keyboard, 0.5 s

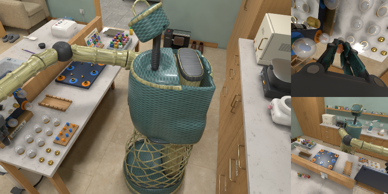R -699 853 589, -16 99 4, 95 17 -28, 18. Base. Camera 1015, 2 70 71, 100 -2 0

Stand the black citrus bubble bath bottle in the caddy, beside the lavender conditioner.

> d55 r42 w58 q8 l1 x6
